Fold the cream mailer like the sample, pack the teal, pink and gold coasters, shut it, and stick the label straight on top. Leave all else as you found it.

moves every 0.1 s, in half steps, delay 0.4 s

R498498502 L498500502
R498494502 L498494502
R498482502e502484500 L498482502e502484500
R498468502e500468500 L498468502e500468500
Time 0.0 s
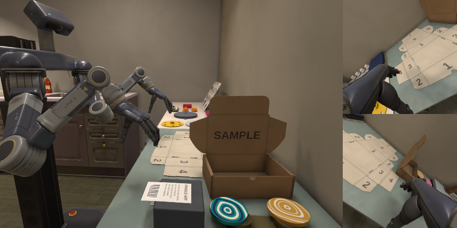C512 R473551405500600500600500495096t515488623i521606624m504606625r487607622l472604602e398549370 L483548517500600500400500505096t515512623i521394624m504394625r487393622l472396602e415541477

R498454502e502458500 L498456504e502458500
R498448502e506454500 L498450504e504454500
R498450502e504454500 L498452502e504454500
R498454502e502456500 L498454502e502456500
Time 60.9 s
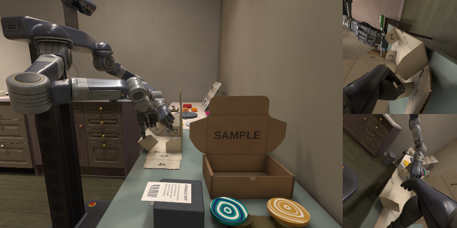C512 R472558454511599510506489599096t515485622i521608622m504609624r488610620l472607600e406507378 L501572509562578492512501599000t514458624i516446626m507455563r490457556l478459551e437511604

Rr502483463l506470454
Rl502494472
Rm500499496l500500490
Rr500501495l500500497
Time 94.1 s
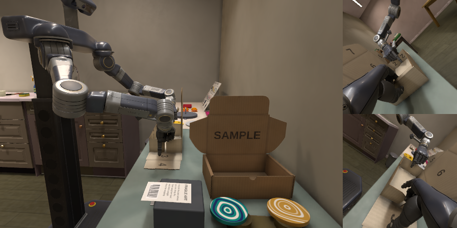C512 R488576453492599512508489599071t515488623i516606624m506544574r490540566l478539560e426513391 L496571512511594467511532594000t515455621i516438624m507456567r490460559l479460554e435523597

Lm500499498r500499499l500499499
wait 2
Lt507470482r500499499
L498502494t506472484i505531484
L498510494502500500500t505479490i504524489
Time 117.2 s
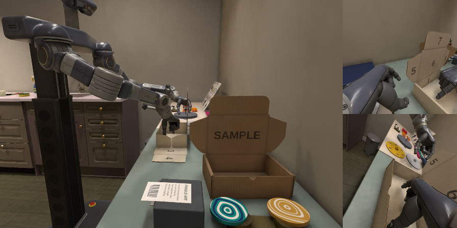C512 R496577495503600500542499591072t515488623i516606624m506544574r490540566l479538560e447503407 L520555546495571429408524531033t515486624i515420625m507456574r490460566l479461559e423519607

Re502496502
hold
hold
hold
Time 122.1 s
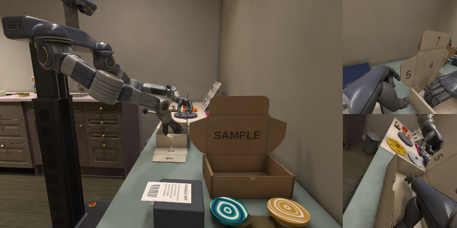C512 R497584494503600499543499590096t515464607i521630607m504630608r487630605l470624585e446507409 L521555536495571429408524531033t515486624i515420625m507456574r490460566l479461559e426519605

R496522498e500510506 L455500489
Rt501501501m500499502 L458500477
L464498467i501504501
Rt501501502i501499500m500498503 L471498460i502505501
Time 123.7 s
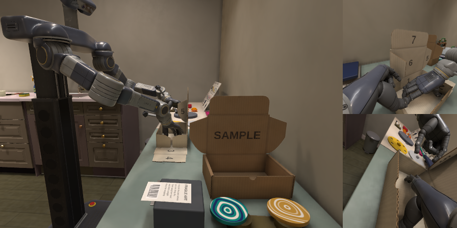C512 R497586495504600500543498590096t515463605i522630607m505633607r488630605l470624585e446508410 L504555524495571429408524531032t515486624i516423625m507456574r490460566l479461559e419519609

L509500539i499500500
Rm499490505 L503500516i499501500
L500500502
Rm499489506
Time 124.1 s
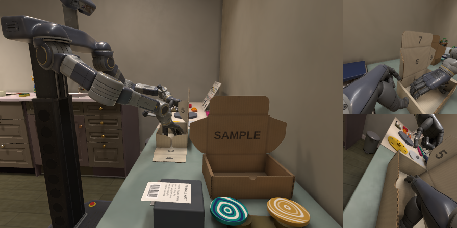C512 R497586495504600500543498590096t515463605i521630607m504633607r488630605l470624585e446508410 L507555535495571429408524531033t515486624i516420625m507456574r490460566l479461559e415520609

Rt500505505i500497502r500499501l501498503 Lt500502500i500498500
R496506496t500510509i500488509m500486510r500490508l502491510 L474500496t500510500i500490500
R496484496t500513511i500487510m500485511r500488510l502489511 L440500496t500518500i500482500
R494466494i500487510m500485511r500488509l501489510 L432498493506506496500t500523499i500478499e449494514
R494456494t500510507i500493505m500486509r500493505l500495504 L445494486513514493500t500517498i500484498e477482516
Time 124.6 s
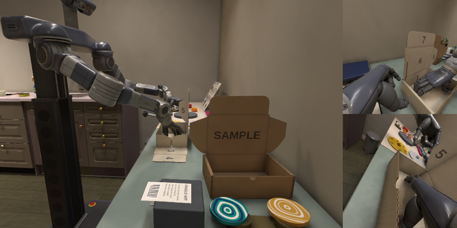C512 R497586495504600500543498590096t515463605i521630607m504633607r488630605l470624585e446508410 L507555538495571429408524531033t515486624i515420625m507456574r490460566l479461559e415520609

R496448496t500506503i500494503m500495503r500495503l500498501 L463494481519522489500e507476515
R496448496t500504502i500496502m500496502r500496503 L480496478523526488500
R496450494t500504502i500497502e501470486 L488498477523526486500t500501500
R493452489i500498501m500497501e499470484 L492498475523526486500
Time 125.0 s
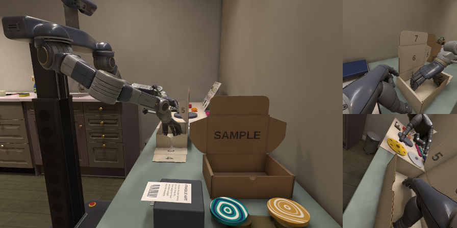C512 R497580494504600500543499590096t515475616i521616618m504617619r488617615l472609599e447505407 L496555537493574433410525536068t515510624i515397624m507456574r490460566l479461559e405519612

R491452487t500493496i501500500m500500501e495472480 L492496475523526486500
R491452483t500499500m500500501e494476479 L492496475523526486500
R492456479t500507502i500496501m500499500e490478477 L494496475523526486500
R492464477502500500500t500520506i499490503m500495500e488486479 L494496475523526488500
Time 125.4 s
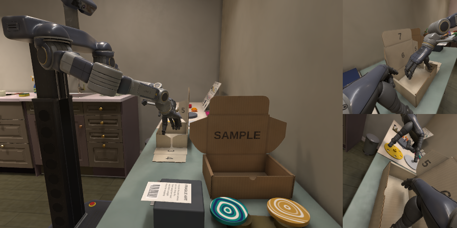C512 R497570493503600499543499590096t515481619i521612620m504613621r488613618l473607600e447500405 L493555534490584446420526554072t515512623i515394624m507456574r490460566l479461559e409515614

R494474469506500498500t500501500i500501500m500500499e476498470 L492498475523524488500
R495484460510500497500t500495499i500504499m500502500l499502499e465510463 L492498475523524486500
R493494453512500497500 L490498475523526486500
R496500450512502497500t500497499l499502498 L490498475523526486500
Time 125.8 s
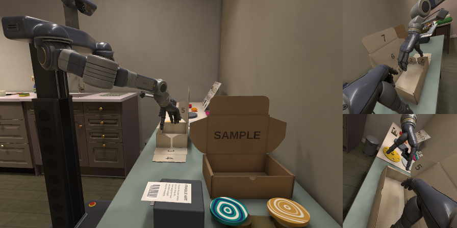C512 R495559489504600500543498590096t515486621i521608622m504611622r488613618l473607600e445493399 L491555529490594466437521575072t515512623i515394624m507456574r490460566l479461559e421506615

R496502448512502497500l500502498 L492498471523526486500
R496502448512500497500 L494500467521524486500
R496504450512500497500l500502498e450530474 L501502458519520489500
R496506450510502495500 L508502446515516493500e565476461
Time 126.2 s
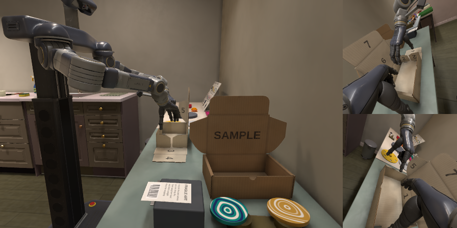C512 R494558481506600507543491590096t515482620i521611621m504613622r488613618l472609599e438495393 L490555525495598482453513587072t515512623i515394624m507456574r490460566l479461559e428501614

R498510450508502497500 L515510435508510495500e564488453
R498512452l499502499 L519520429e558506444
R497516454 L521538435e548520443
R495518454l499502498 L520558447e534536448
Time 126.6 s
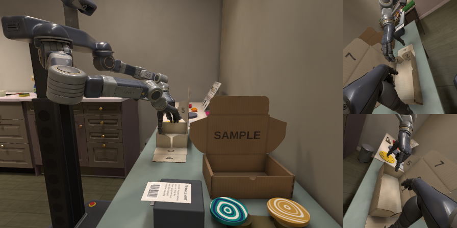C512 R494558470508598516543482588096t515482620i521612621m504613622r488613618l473607600e426502386 L491555517502600498469503595072t515512623i515394624m507456574r490460566l479461559e440495609

R495518454l500502498 L515576465e519546457
R495518458l500503498 L509588483e506550468
R498512470l500502498 L504566494
Rl499502498
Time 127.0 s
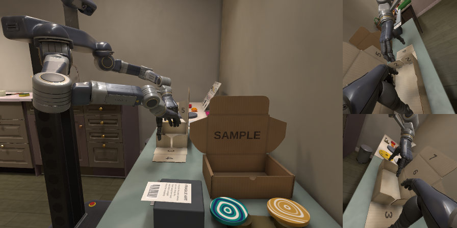C512 R494561460510598519544479587096t515482620i521612621m504613622r488613618l472608600e418507383 L495562503503600500472501596072t515512623i515394624m507456574r490460566l479461559e453494598

Rl500501499 L498502502
R498498502
Rl500501500
hold
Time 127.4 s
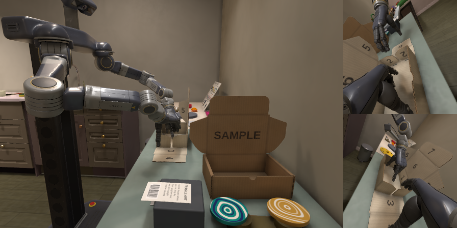C512 R494565452509598519544479587096t515482620i521612621m504613622r488613618l472609599e413510382 L498577499503600500472501596072t515512623i515394624m507456574r490460566l479461559e455504590

hold
R498500502 L498498502
hold
hold
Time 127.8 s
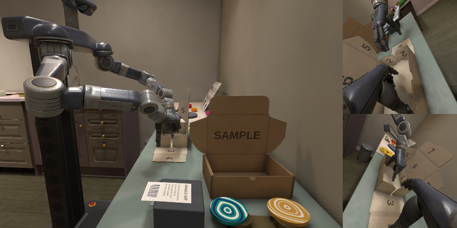C512 R494564452509598519544479587096t515482620i521612621m504613622r488613618l472611598e413510382 L498577499504600500472501596072t515512623i515394624m507456574r490460566l479461559e455504591

R498498502
Rm500497501 L498498500
Rt500501501i498498501m500481499r500486502l500497502
Rt500504503i496496503m501446485r500457497l502471509
Rt500506503i495495503m502438462r501433471l506440497
Rt500506503i496495502m502455456r502444448l507435468
Rt500503501i498497501m502483468r502472454l504459456
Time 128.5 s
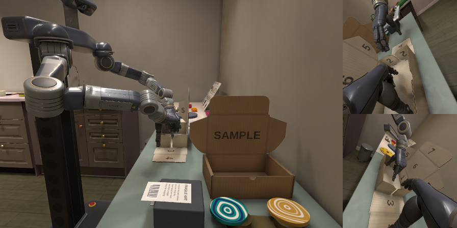C512 R494565452509598519544479587096t515482620i521612621m504611622r488613618l472610598e413510382 L498577500504600500472501596072t515512623i515394624m507456574r490460566l479461559e455504591

Rm501496487r501494479l501488465
Rm500499495l500500485
Rr500500498
Rr500501496l501500498
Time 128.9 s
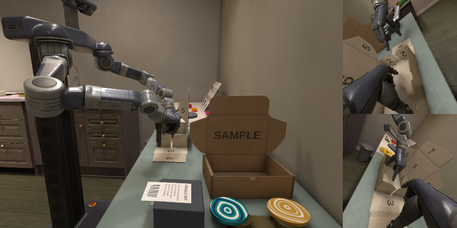C512 R494565452509598519544479587072t515488623i515606624m506544579r489540574l478539575e413510382 L498577499504600500472501596072t515512623i515394624m507456574r490460566l479461559e455504591

hold
Rr500500498
Lt500503499i501496498m499499505r500500501
Lt499511495i503487494m498490522r499498515l501501506
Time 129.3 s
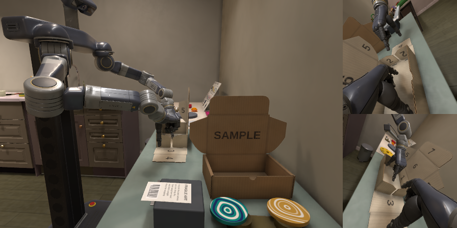C512 R494565452509598519544479587072t515488623i515606624m506544574r490540569l478539561e413510382 L498577499504600500472501596072t515512623i515394624m507456574r490460566l479461559e455504591

Lt498518489i505481488m497456540r496476541l499495529
Lt502520485i505479486m498423530r494436545l494461545
Lt503514488i504486489m499425510r496413521l489421523
Lt500507493i502492493r499433498l491422496
Lt499503497i501497496m501483493r503468489l497454482
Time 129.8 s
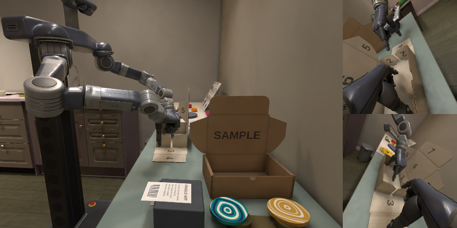C512 R494565452509598519544479587072t515488623i515606624m506543574r490540567l479539560e413510382 L498577499504600500472501596083t514519620i517389622m506452588r490460575l479462563e455504591

Li500499498r503490494l501486488
Ll501494493
hold
Ll500497496
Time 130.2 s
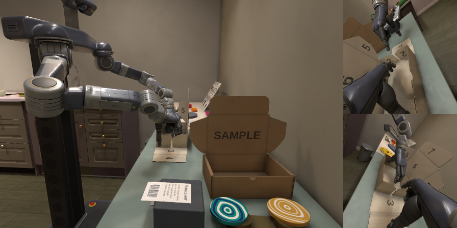C512 R494565452509598519544479587072t515488623i515606624m506543574r490540567l479539560e413510382 L498577499504600500472501596096t516535607i521371609m504374610r485379610l469392598e455504591

hold
hold
hold
hold
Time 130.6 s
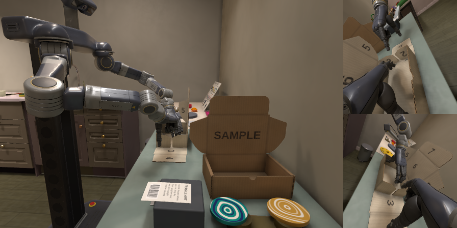C512 R494565452509598519544479587072t515488623i515606624m506543574r490540567l479539560e413510382 L498577499504600500472501596096t515536606i521370607m504370608r488369604l469375584e455504591

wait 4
R500500500t500502501i499497501 L498498502t500499501i500501501m500500501r500501501l500500501
R506506494t500514502i499486502 L498500506500494500500t500492507i500509508m500509508r500510508l502507508
R513512489500498500500t501516500i500484500 L499502512500488502500t500488509i500512510m500512510r500512510l503510511
R515516485t500513499 L499504514498486502500t500489509i500513510m500512510r500512509l502510510
R517518483t500508494i500489488 L499502514498488502500t500492506i500507505m500505504r500504504
R515516483t500510487i501488483 L499502514500488502500i500502501m499500500r500504503
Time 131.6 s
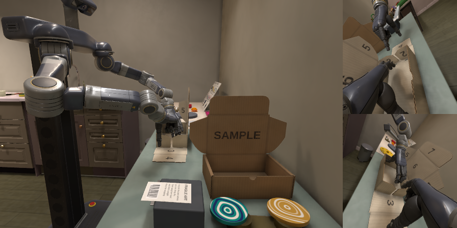C512 R494565452509598519544479587070t515489623i515604624m506543574r490540567l479539560e413511382 L498577500504600500471501596096t515536607i521371608m504370608r488369605l469375583e455504591

R511516483t501511484 L501502514500486502500t500501499i500504502m500502500
R507516480t500504491i501498493 L501504514500486502500t500505496i500501501m500503502
R504514478t499501497i499501500 L499506512500488502500t500501499e496498506
R500514476t500501498i500500499 L497514508t500495502i500501500m500499500e498502500
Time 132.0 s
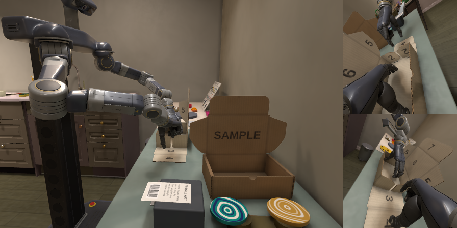C512 R497568449509598519543479588045t515505623i515587622m506543574r490540567l479539560e415513384 L498577502502600499463501593096t515524617i521384618m504382619r488382614l472386595e453504593

R496514474i500500499 L498522504500498500500t500486505i500507502m500503500e498510496
R496514474i500499499 L498524500t500499501i500500499m500501500e498514494
R496514474 L498518500t501502499m500500501e501512492
R496516478 L498516502t500505498e500508494
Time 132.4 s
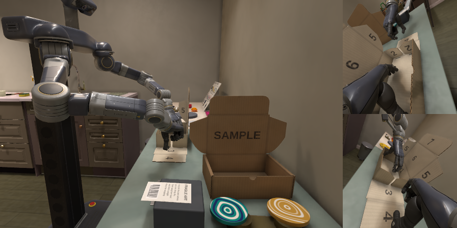C512 R500572444509598519543479588032t515514609i516579609m506543574r490540567l479539560e415515385 L498579505500600499453501588096t515525616i521385619m504384620r488384616l472387596e451504594

R497520484 L498520502t500502499i500497499m500497500
R499524490 Lt500496502i500501501m500499500
R500526494 Lt500489504i500504502m500501500
R502522496 Lt500485505i500507503m500503501
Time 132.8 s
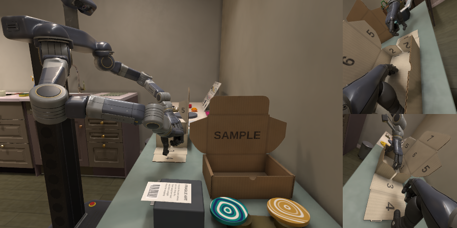C512 R499575439509598519543479588030t516516607i516578607m506543574r490540567l479539560e413516385 L498582505501600499453501588096t515519619i521387619m504386620r488384616l472387596e451506594

R500518498 L496518506t500486505
R500514500 Lt500488504i500503501
R500510500e506498500 Lm500503502
R502508502 Lt500489504
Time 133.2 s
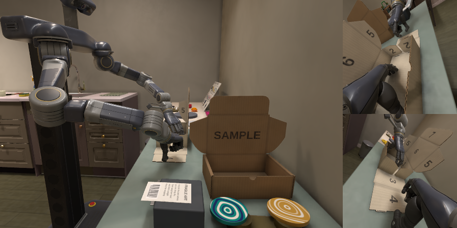C512 R499580436509598519543479588030t516516607i516578607m506543574r490540567l479539560e413518387 L498582505501600499453502588096t515521618i521387619m504385619r488384616l472387596e451506593

R502506504 Li500501501
R499504508 Lt500490503i500501500
R499504512
R499504514 Lt500492503i500501500m500502502
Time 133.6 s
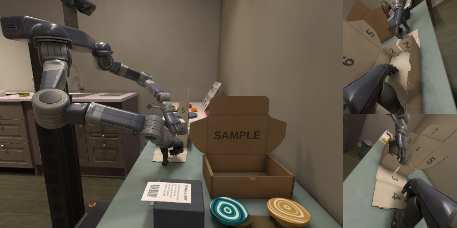C512 R499584436509598519543479588030t516516607i516578607m506543574r490540567l479539560e413520388 L498582505501600499453501588096t515520618i521389620m504384619r488384616l472387596e452506593

R499502514
R499494512 Lt500490504m499503502
R499484510502498500500 Lt500490503
R499472512504498498500t502502499
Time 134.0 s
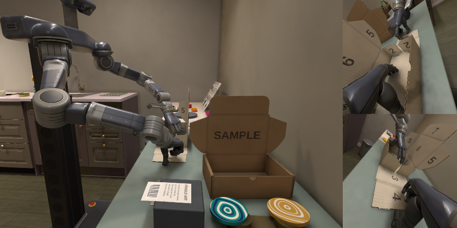C512 R499584436509598519543479588030t516516607i516578607m506543574r490540567l479539560e414520388 L498582505501600499453501588096t515520618i521389620m505384619r488384616l472387596e452506593

R501464514506500498500 Lt500491503
R501462520506500498500t502503498
R500464526506500498500e498492494
R499468534506500496500t502504498e500494494 Lt500492503m500502501
